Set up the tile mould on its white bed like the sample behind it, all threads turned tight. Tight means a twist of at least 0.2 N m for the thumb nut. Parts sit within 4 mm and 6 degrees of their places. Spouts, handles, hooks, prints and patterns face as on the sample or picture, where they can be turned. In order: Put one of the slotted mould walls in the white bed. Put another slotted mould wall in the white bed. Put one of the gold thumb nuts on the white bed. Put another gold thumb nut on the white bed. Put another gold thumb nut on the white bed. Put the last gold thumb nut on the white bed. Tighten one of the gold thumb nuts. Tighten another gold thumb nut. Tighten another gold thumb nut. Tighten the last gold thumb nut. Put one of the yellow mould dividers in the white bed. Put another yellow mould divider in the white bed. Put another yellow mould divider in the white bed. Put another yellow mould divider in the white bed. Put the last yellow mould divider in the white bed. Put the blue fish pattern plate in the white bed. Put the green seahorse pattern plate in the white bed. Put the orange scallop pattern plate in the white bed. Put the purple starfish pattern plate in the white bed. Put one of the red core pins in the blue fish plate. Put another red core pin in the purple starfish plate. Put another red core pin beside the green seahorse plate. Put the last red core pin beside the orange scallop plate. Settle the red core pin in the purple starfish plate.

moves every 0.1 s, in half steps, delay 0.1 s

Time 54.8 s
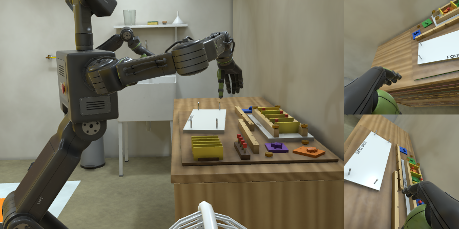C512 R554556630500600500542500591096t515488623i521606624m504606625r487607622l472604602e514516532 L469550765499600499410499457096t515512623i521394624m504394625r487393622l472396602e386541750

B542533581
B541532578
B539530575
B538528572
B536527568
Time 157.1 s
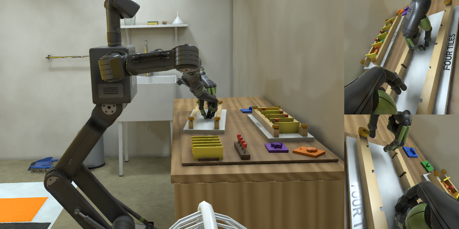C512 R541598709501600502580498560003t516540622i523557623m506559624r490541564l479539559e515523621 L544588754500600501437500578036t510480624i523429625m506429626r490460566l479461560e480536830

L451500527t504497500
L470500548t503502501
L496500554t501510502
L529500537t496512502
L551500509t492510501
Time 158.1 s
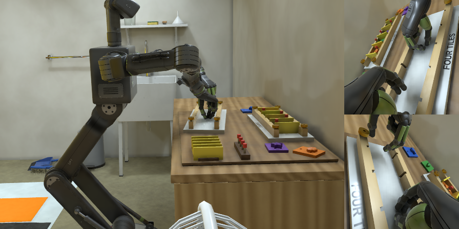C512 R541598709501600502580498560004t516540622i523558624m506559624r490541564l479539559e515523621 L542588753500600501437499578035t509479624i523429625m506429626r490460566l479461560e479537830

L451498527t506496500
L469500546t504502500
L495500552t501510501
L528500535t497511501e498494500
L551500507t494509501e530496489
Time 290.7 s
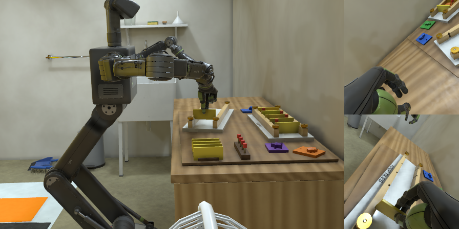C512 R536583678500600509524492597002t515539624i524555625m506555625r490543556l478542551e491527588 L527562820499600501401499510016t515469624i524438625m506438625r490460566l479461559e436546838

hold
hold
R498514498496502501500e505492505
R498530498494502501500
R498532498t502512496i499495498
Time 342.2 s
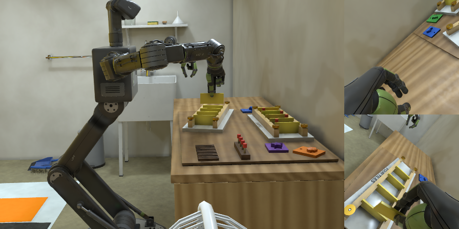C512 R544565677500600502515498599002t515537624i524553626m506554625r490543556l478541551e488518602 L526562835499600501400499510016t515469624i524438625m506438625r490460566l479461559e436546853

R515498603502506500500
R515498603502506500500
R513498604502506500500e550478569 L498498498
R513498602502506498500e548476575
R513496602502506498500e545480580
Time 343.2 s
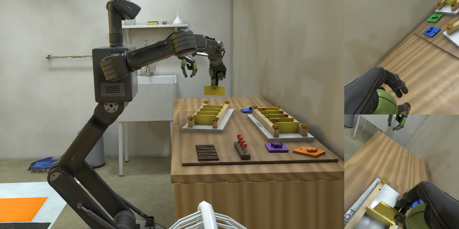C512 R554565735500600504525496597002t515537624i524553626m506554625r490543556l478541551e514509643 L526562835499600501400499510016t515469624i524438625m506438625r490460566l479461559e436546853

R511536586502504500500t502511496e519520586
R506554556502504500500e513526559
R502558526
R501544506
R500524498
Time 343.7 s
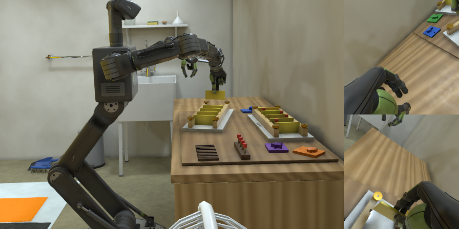C512 R556577754500600504528496596002t515537624i524553626m506554625r490543556l478541551e519515662 L526562835499600501400499510016t515469624i524438625m506438625r490460566l479461559e436546853

R497508497
hold
hold
hold
hold
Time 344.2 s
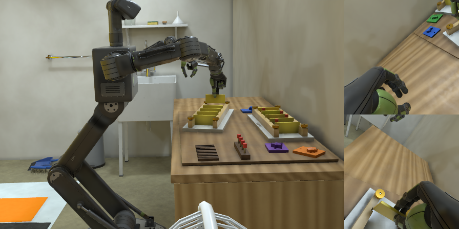C512 R556579754501600505528495596002t515537624i524553626m506554625r490543556l478541551e519516662 L526562835499600501400499510016t515469624i524438625m506438625r490460566l479461559e436546853

hold
R497496497
hold
R497498497
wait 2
R498506498502502500500
R498512500
R498512500
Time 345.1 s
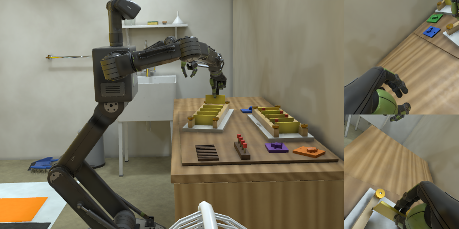C512 R556580754501600505529495596002t515537624i524553626m506554625r490543556l478541551e519516661 L526562835499600501400499510016t515469624i524438625m506438625r490460566l479461559e436546853

R498508500
R498506498
R497506497
hold
hold
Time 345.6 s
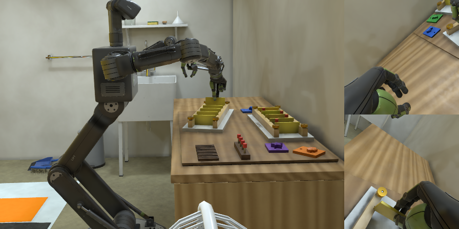C512 R556583754501600505529495596002t515537624i524553626m506554625r490543556l478541551e520518662 L526562835499600501400499510016t515469624i524438625m506438625r490460566l479461559e436546853

hold
R498514498
R500530498
R498530498500498502500
R498522498t501508498i498495498m500496498e502510508
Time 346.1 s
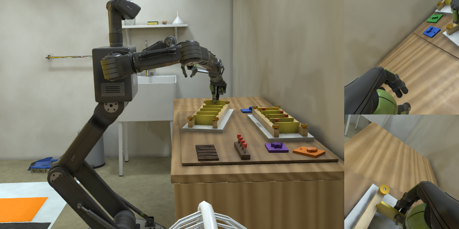C512 R556588754501600505528495596002t515537624i524553626m506554625r490543556l478541551e520520662 L526562835499600501400499510016t515469624i524438625m506438625r490460566l479461559e436546853

R497510497t500503499i499498499m500499499e502502508
Rt500499500i500501500m500501500
Rt500497500i501503500m500503500
Rt500495500i500505500m500505500
Rt500494500i501509500m500507500r500498504l500499502
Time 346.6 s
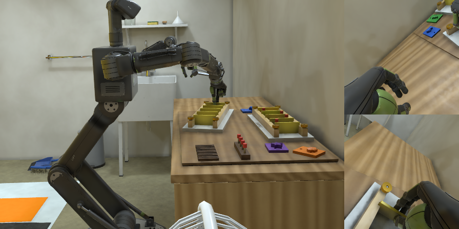C512 R556590754500600505528495596006t515534624i524555626m507556625r490543556l478541551e520522662 L526562835499600501400499510016t515469624i524438625m506438625r490460566l479461559e436546853

Rt500498500i500506500r500499503l500498505
Rt500501500m500503500r500498507l500499504
Ri499500500r500499504
R499498496l500500502
R499496494r500500502
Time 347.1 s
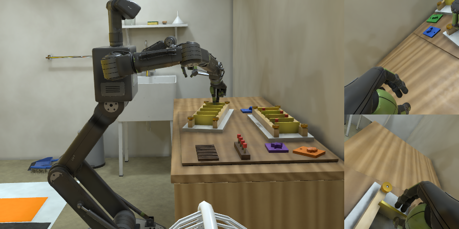C512 R556590754500600505528495596015t515532624i524561626m507562625r490541562l478540556e520522662 L526562835499600501400499510016t515469624i524438625m506438625r490460566l479461559e436546853

hold
Rr500500502l501500502
Rr500500502
hold
Rr500499501l500500501
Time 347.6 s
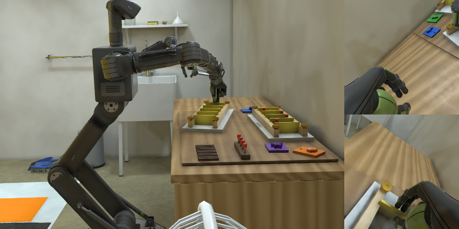C512 R556590754500600505528495596014t515532624i524561626m507562625r490541565l479540558e520522662 L526562835499600501400499510016t515469624i524438625m506438625r490460566l479461559e436546853

R498498498r500499501l500499501 Li500499501
Lt500504501i500493502m500503498
Lt500517502i498479503m499514486
Lt500532501i497467501m499518468
Lt500537498i494466497m500514458
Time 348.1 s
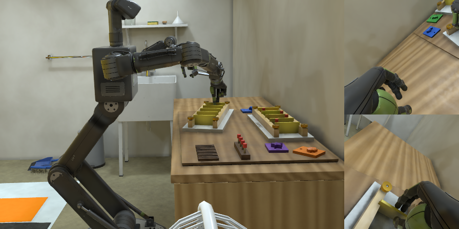C512 R556590754500600505528495596014t515532624i524561626m507562625r490540566l479539560e520522662 L526562835499600501400499510028t515478626i523424628m506447616r490460566l479461559e436546853

Lt500528497i494477496m501505469
Li494489496m501501484
Lm500501494
Lm500500495
hold
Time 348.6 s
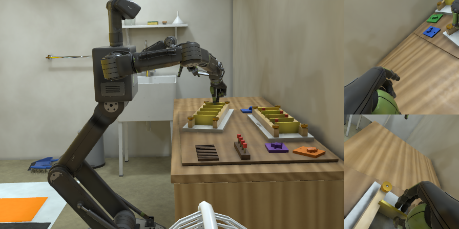C512 R556590754500600505528495596014t515532624i524561626m507562625r490540566l479539560e520522662 L526562835499600501400499510071t515512623i515395624m506457577r490460566l479461559e436546853

hold
hold
R498480498 L510486488t500494501i500505502
R498460498500502500500 L523476474500502500500t500484501i500519502
R497438497500506500500 L544478457500504500500t500484501
R496422493500510500500 L563486443500506500500t500487500
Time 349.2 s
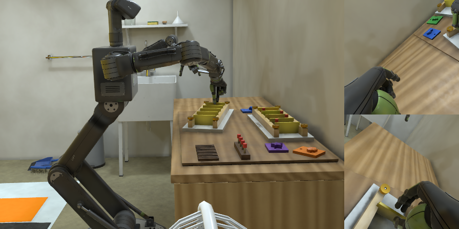C512 R556584754500600505529495596014t515532624i524561626m507562625r490540566l479539560e519517661 L530559832499600501401499511055t515502624i515407626m506457574r490460566l479461559e441539854

R494408483500514500500e481432488 L573492432500508500500t500488500i500510500
R493404471500516500500e475424479 L574496430500508498500t500486500i500512500
R486420448498518500500 L574496430500506498500t500487500i500512500
R479442425498520500500 L576496428500506498500t500489500i500507500
R477470405500520500500 L576498428500508498500t500498500i500505500
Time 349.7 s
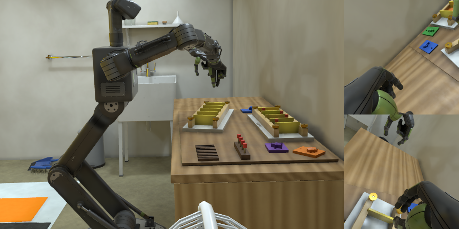C512 R555563748501600505541495591014t515532624i524561626m507562625r490540566l479539560e514502655 L549558816499600501401499517029t515484624i515424626m506457574r490460566l479461559e457524852

R477488397500520500500e456460422 L576496428500508498500t500499500i500504500e583446461
R477498397498522500500 L576496430500508498500t500501500i500502500
R475498399498524500500 L577494431500508498500t501492499i501508499m500500499r500500499l500500499
R475498399498524500500 L577496431500510498500t500497500i499501500m500499500l501500500
R477498397498522500500e443484429 L576496430500510498500t500493499i500507499m500500499
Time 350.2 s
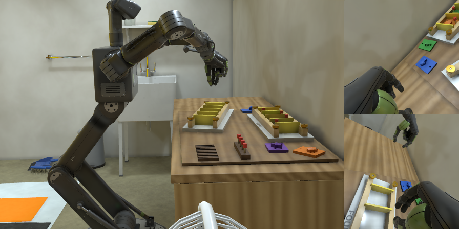C512 R549560721502600504559495581014t515532624i524561626m507562625r490540566l479539560e501491634 L570558796499600501403499524021t515479624i515429625m506457574r490460566l479461559e481510841

R476498395498522500500e444502424 L574498430500508498500t499502500i499497500m500500501l500500501
R475498397498524502500e448532413 L576496430502508498500t500502500
R475498397498524502500e448546413 L576498430502508498500
R477498397498524500500e442552417 L575502432500508498500
R477498397498524500500e436554424 L565528442500508498500r500500501
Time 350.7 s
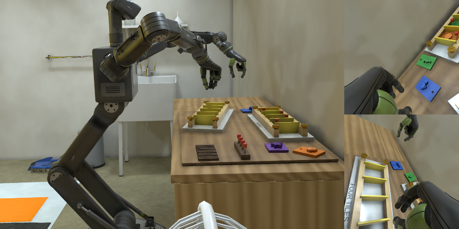C512 R543560693501600503575497566014t515532624i524561626m507562625r490540566l479539560e486495611 L592559777499600502406499533019t515477624i515430625m506457574r490460566l478461560e502508822

R475498399498524500500e430554434 L551558454500508498500
R476496401498524500500e429562440 L534582470500506498500
R475498399498524502500 L519592483500506498500
R475498399498524502500 L509586494500506498500
R476498401498524500500 L503570497500504498500e508536492
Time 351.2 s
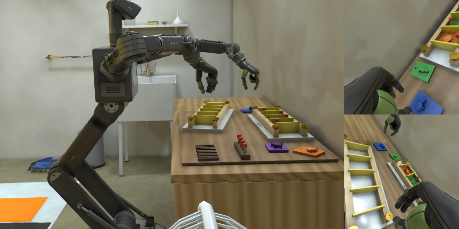C512 R536560662501600503589497545014t515532624i524561626m507562625r490540566l479539560e461515590 L605578765499600501408499540019t515477624i515429625m506457575r490460566l478461560e515521808

R478498400496522501500 L500546500500502498500
R477496399498522502500 L498526502
R477496399498522502500 L497516503
R477498399498520500500 L497512503
R477498399498518500500 L498508502
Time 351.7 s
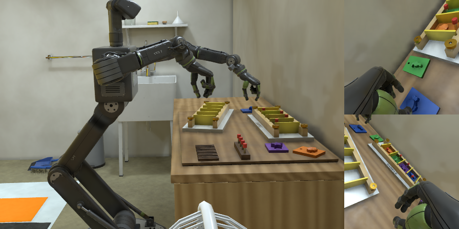C512 R530560637501600502596499526014t515532624i524561626m507562625r490540566l479539560e446530586 L605588765500600501409500542019t515477624i515429625m506457575r490460566l478461560e515525807

R478498400498518500500e458554503
R477498407498518502500e468546505 L498498500500502500500
R479500417498516502500e475536506
R484504438498510500500
R489508461498506500500
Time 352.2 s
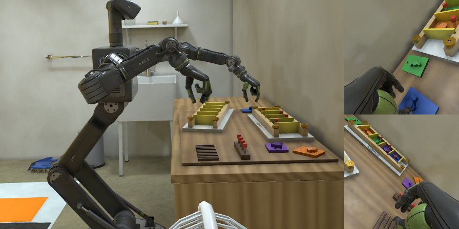C512 R525560610501600501600499510014t515532624i524561626m507562625r490540566l479539560e435544587 L605589765500600501409500542019t515477624i515429625m506457575r490460566l478461560e516526807

R494506483
R497500497
hold
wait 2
L497496503
R499496506 L497496505
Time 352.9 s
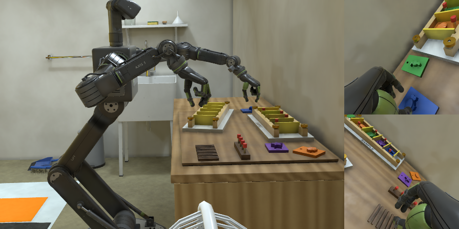C512 R523562604500600501600500507014t515532624i524561626m507562625r490540566l479539560e433546588 L605589765500600501409500542019t515477624i515429625m506457575r490460566l478461560e515526807

hold
hold
hold
L497514503
R497498503 L497528503
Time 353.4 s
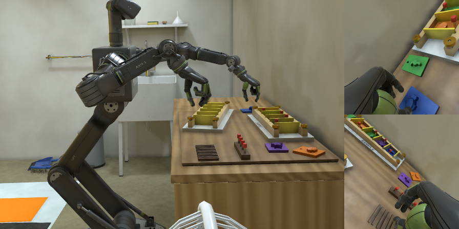C512 R524562605500600501600500507014t515532624i524561626m507562625r490540566l479539560e433546587 L605589765500600501409500542019t515477624i515429625m506457575r490460566l478461560e515526807

L497532505
L498528502
L498524502
L496520501t500496500i500504500
L498510502
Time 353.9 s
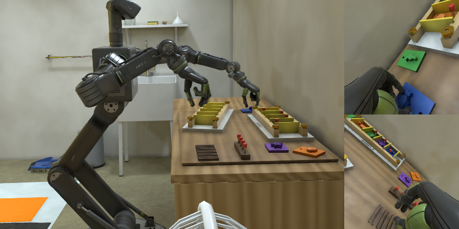C512 R523562605500600501600500507014t515532624i524561626m507562625r490540566l479539560e433546587 L605598765500600501409499542019t515477624i515429625m506457575r490460566l478461560e516530807

L498502502t500496500i500505500
Lt500497500i500505500
Lt500497500i500505500
Lt500497500i500505500
Lt500499500i500502500
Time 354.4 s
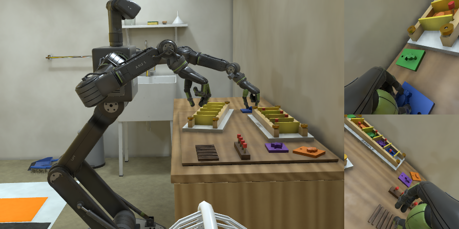C512 R523562605500600501600500507014t515532624i524561626m507562625r490540566l479539560e433546587 L605599765500600501409500542012t515473624i515435626m506457574r490460566l478461560e516531807

Lt500495499i501506498m500500498r500499498l501500498
Lt500492498i501508497m500500497r500500497
Lt501490498i502509498m500500497l501500497
L498496500i501508498m500500497r500500497
L498484500t501490498m500500497r500500497l501500497
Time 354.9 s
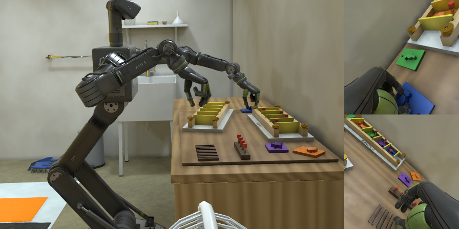C512 R523562605500600501600500507014t515532624i524561626m507562625r490540566l479539560e433546587 L605599765500600501409500542010t515472624i516437625m506456572r490460564l479461557e516531807

L498470500i501509498m500500497r500500497
L498464502i501510497m500500497r500500497l500500498e498478500
L497468503t500495499i501506499m500500497r500500497l500500498e496476501
L497480503t500498499i500503499m500500497l500500498e498488500
Lt499502502i499497502m500500507r499500506l500500505
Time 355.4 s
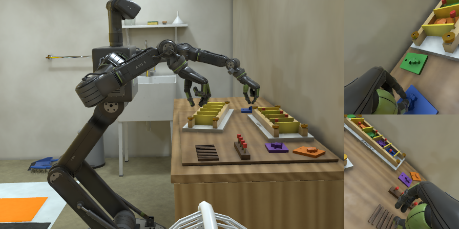C512 R523562605500600501600500507014t515532624i524561626m507562625r490540566l479539560e433546587 L605591765500600501409500542000t516462622i517446623m506456566r491460559l479461553e515527807

Lt499502502i499498502
Lt499501502
L498498500t500497501i500503501r500499502l500500502
Lt500495500i500504500
Lt500496500
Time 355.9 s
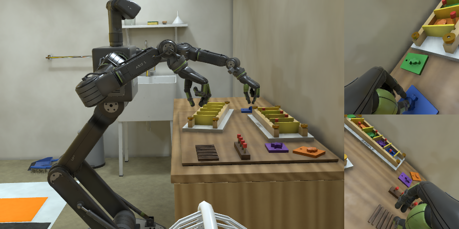C512 R523562605500600501600500507014t515532624i524561626m507562625r490540566l479539560e433546587 L605592765500600501409500542000t515463625i516445626m506456574r490460566l479461559e515527807

Lt500514500i499485500
Lt500517500i499481500
Li499484500
hold
hold
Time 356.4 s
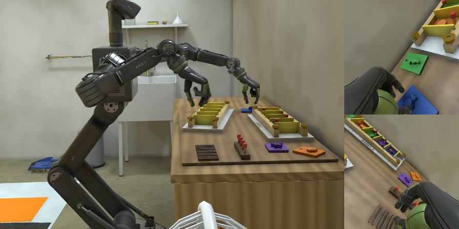C512 R523562605500600501600500507014t515532624i524561626m507562625r490540566l479539560e433546587 L605592765500600501409500542019t515477625i515429626m506456574r490460566l479461560e515527807

hold
hold
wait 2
L498492502500510500500
L497488503500518500500
L495488505500520500500
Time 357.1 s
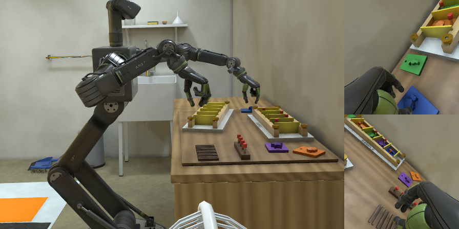C512 R523562605500600501600500507014t515532624i524561626m507562625r490540566l479539560e433546587 L605591765500600501412499548020t515478625i515429626m506456574r490460566l479461560e515528807

L495490505500518500500
L495494505498510500500
hold
hold
hold
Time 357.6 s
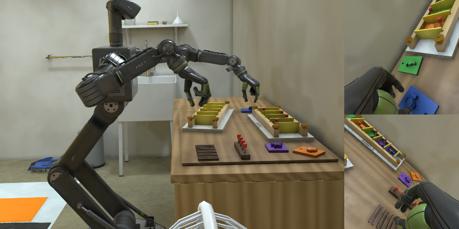C512 R523562605500600501600500507014t515532624i524561626m507562625r490540566l479539560e433546587 L604590766500600501417499555020t515478625i515429626m506456574r490460566l479461560e515529808

L498514500
L498528498502500500500
L498532500
L498528502
L498524502
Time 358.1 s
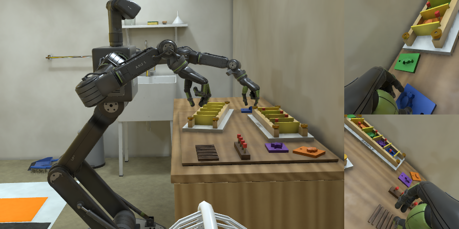C512 R523562605500600501600500507014t515532624i524561626m507562625r490540566l479539560e433546587 L604596766500600502417499555020t515478625i515429626m506456574r490460566l479461560e516532807

L498518502t500494500i500507500
L497510503
L498504500t500494500i500507500
Lt500495500i500508500
Lt500498499i500504499
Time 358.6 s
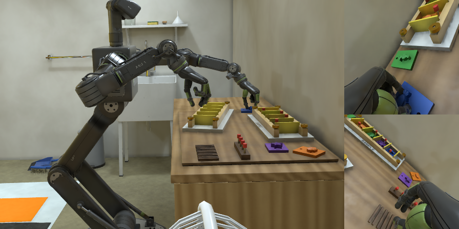C512 R523562605500600501600500507014t515532624i524561626m507562625r490540566l479539560e433546587 L604599766500600501417499555012t515472625i515436626m506456574r490460566l479461560e516535807

Lt500494498i501507498m500500499r500500499l500500499
Lt501489497i502510496m500500497r500500497l500500497
Lt501487496i502511496l501500497
Lt501486497m500500497r500500497
L497498503t501489497i501509497m500500497r500500497l501499498
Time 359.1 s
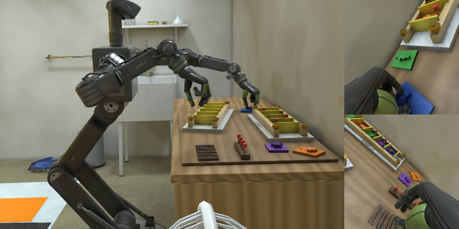C512 R523562605500600501600500507014t515532624i524561626m507562625r490540566l479539560e433546587 L604600766500600501417499555010t515472624i516438625m506456572r490460563l479461557e516535807

L497496503t501493499i501506499m500500497l501499498
L498484502t501495499i500505499m500500497r500500497l500500498
L498470502m500500497r500499498l500500498
Re502498500 L498462500l500499499e498476502
L496466501e500478500
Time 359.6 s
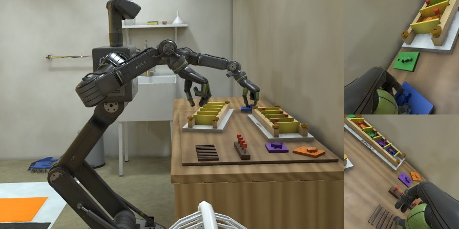C512 R523562605500600501600500507014t515532624i524561626m507562625r490540566l479539560e433546587 L604596766500600501417499555010t515472624i515437626m507456567r490459559l479460554e516533807

L498478502t501493498i501507498
Lt501492498i501508498m500500499r500499499l500500499
Lt501491498i501509498m500500498r500499498
Lt501490497i502510497m500500497l500499498
L496496501t501488497i502512496r499499498
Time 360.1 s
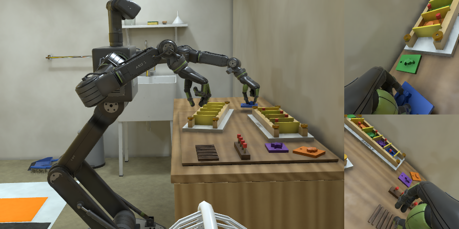C512 R523562605500600501600500507014t515532624i524561626m507562625r490540566l479539560e433546587 L604593766500600502417499555010t515471624i515437626m507456565r490458558l478459553e516530807

L496482501m500499498
L495464497l500500499
L484442483i501511497r500499499
L470432468500502500500
L453446447e488450511
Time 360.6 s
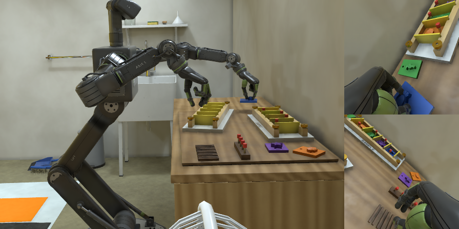C512 R523562605500600501600500507014t515532624i524561626m507562625r490540566l479539560e433546587 L602584763500600501417499555010t515471624i515438625m507455563r490457556l478458551e515527809

L439472430498502500500e489454507
L433490421
L431498419
L430498417500502500500
L430496417e503466475
